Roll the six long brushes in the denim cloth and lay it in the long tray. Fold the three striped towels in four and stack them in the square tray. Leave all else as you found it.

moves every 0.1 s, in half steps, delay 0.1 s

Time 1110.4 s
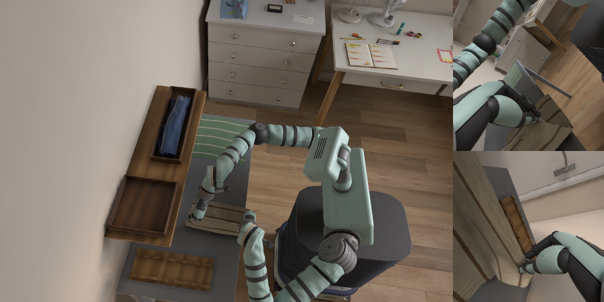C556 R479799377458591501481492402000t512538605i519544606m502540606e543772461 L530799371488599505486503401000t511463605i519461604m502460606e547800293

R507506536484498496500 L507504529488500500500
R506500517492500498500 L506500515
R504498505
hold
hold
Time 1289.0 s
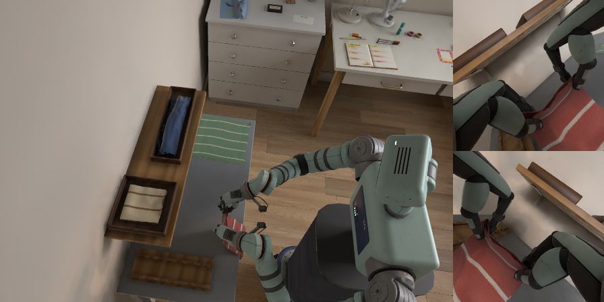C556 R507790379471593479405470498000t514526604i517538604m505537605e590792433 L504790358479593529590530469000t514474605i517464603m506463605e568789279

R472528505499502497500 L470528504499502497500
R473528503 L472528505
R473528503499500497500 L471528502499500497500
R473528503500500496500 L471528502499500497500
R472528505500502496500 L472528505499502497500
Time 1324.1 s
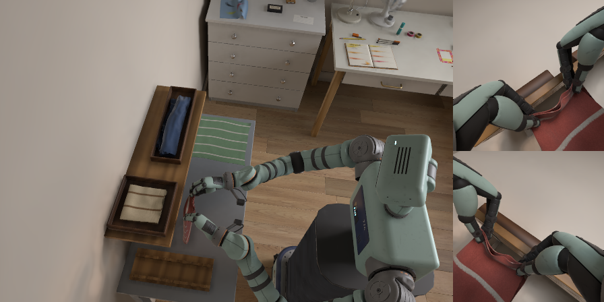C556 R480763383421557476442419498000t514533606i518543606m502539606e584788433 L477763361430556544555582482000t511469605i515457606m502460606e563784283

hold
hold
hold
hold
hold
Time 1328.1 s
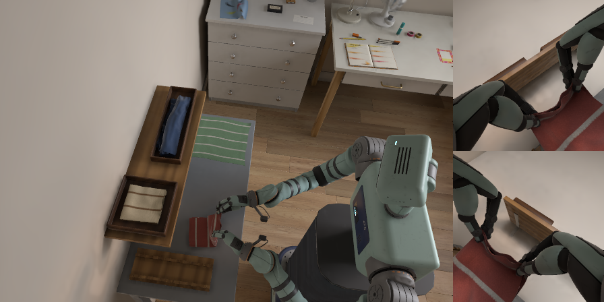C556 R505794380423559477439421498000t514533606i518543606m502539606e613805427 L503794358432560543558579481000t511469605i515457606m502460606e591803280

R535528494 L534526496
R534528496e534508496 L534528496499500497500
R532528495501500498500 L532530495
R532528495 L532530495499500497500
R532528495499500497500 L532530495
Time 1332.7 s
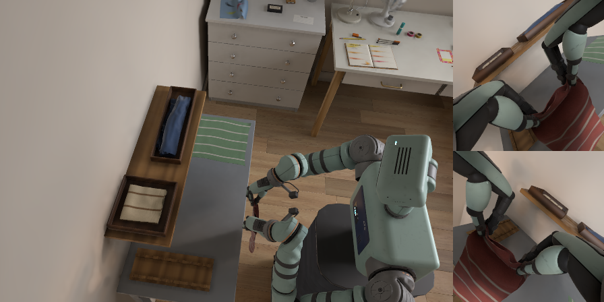C556 R534763376492597479401491496000t514534606i518544606m502539606e577784423 L531763354497597523595510470000t511469605i515457606m502460606e560781292

R504496500
hold
hold
hold
hold
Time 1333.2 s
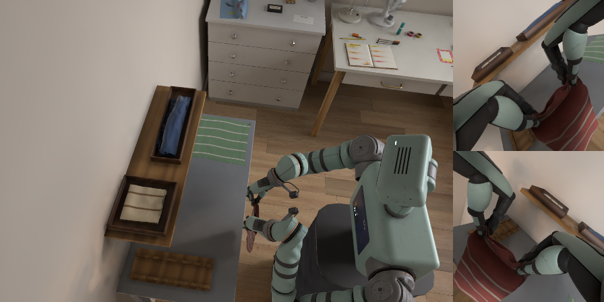C556 R534763376492597479400491496000t514534606i518544606m502539606e577783424 L531763354498597522595509470000t511469605i515457606m502460606e559781292

hold
hold
hold
hold
hold
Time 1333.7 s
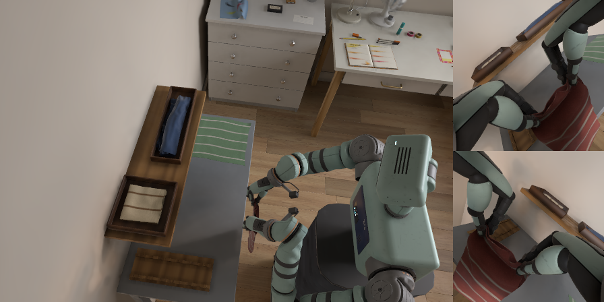C556 R534763376492597479400491496000t514534606i518544606m502539606e577783424 L531763354498597522595509470000t511469605i515457606m502460606e559781292

hold
hold
hold
hold
hold
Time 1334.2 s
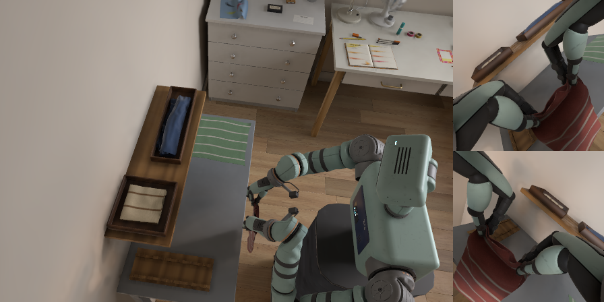C556 R534763376492597479400491496000t514534606i518544606m502539606e577783424 L531763354498597522595509470000t511469605i515457606m502460606e559781292

hold
R490496501 L491496500e499498497
R477496505501500503500e503510474 L477494501501500503500e495494493
R465496506500500504500e500504484 L464494503502500505500e494494494
R458494506502500505500e496498495 L458494506502500505500e496498503
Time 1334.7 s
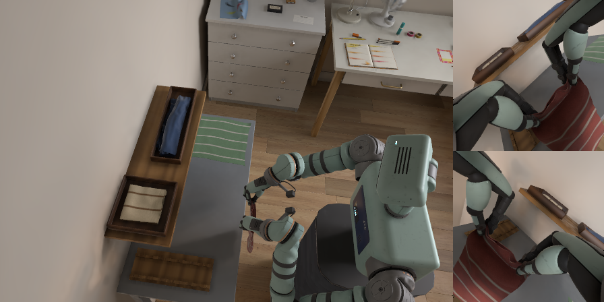C556 R530763376491597479401490496000t514534606i518544606m502539606e577784422 L527763354497597522595510470000t511469605i515457606m502460606e559780291

R455492507501500507500e492490510 L455492507502500505500
R454492509500502509500e492488514 L455492507503500506500
R454492509501502507500e493490508 L455492507502500508500
R455494507501500507500 L453494506502500508500
R455496507501500507500 L453496506503500506500
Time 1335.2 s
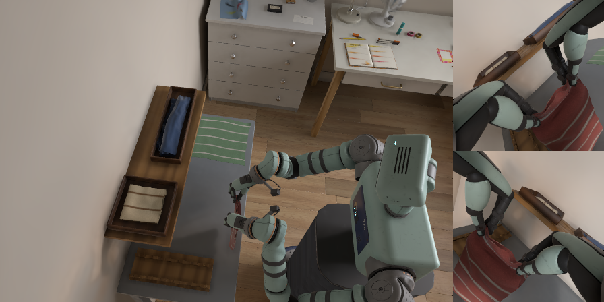C556 R517762378486597479401485496000t514534606i518544606m502539606e575782422 L514762356492597524594515470000t511469605i515457606m502460606e557779293

R453496506499500506500 L453498506502500505500
R452498508499500506500 L453498506502500505500
R454500509501500507500 L453498506503500506500
R455500507501500507500 L453498506502500508500
R456502505499500506500 L456502505501500507500
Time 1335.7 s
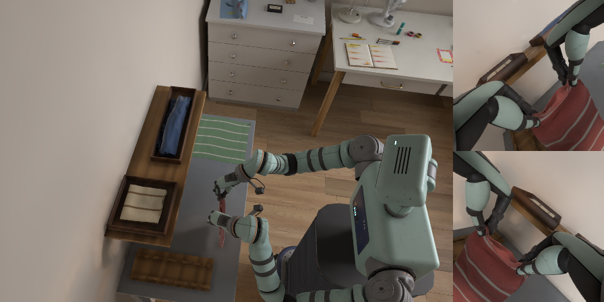C556 R503762380481596479402480496000t514534606i518544606m502539606e573779424 L500763358488596526593520470000t511469605i515457606m502460606e555776293

R463512505499500506500 L464512503502500505500
R477524505501500507500 L476524503503500506500
R499532502 L499532502
R520536497 L520536497
R532532495500500500500 L532534495500500500500
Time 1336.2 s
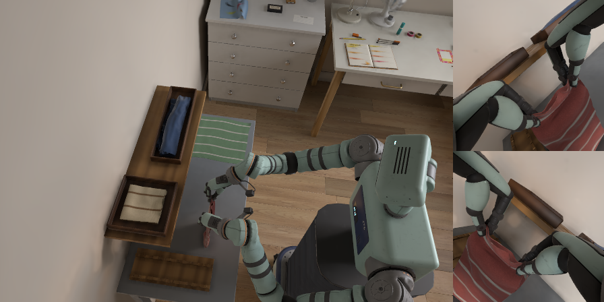C556 R497769381477595479403476496000t514534606i518544606m502539606e574779426 L494769359484595527592524470000t511469605i515457606m502460606e556777291

R540528495499500497500 L540528495499500497500
R544524495 L544522495
R545520493 L545520493499500497500
R545518493501500498500 L545520493
R547520494 L545518493499500497500
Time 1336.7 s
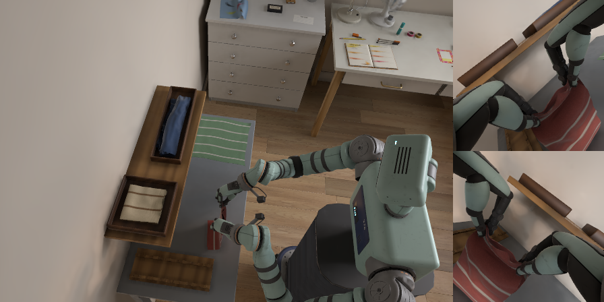C556 R508777379478595478403477496000t514534606i518544606m502539606e582788427 L505777357485595527593523470000t511469605i515457606m502460606e563785288

R547520494499500497500 L547518494
R545518493500500496500 L547520494499500497500
R544518495 L545520493497500496500
R544520495500500496500 L544520495
R545520493500500496500 L544520495499500497500
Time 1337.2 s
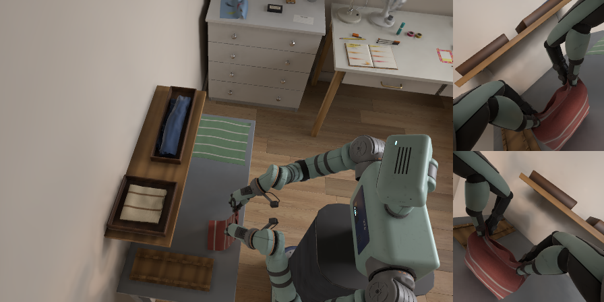C556 R520783378480596478402479497000t514534606i518544606m502539606e590794427 L517783356487596526593521470000t511469605i515457606m502460606e570792286

R545520493500500496500 L545520493498500495500
R545520493500500496500 L545520493498500495500
R544520495501500494500 L544520495498500495500
R544518495501500494500 L544518495498500495500
R544518495500500496500 L544518495498500495500
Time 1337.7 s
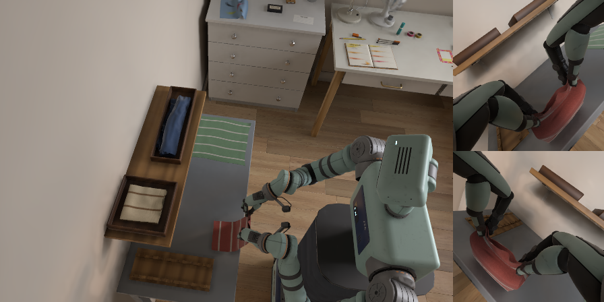C556 R532789376484596479401483497000t514534606i518544606m502539606e599800426 L529789354491596525594517470000t511469605i515457606m502460606e579797284

R537516495500500496500 L538516494497500496500
R530512496 L530512496
R517506498 L515506497
L505500498
hold
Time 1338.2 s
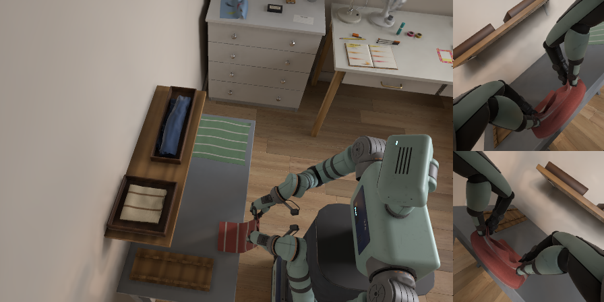C556 R539793375487597479401486497000t514534606i518544606m502539606e606803425 L536793353493597524594515470000t511469605i515457606m502460606e585801283

hold
hold
R491502500500498496500 L491502500498500495500
R478508502499498493500 L478508502498500492500
R470512504500500491500 L470512504498500492500
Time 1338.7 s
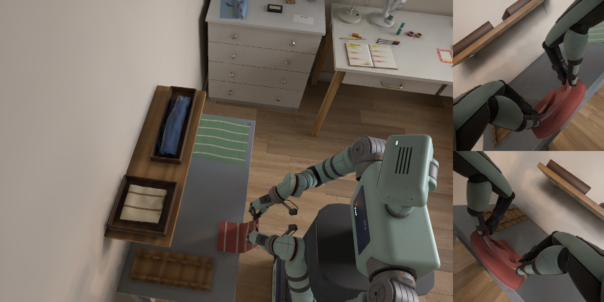C556 R538794375489597479401488496000t514534606i518544606m502539606e605803425 L535794353495597523595512470000t511469605i515457606m502460606e585801284

R466514504501500489500 L467514502498498492500
R464514503500498488500 L467514502497498489500
R467514502499498490500 L467514502497498489500
R466514504499498490500 L467514502499498490500
R466516504499498490500 L469516503499498490500
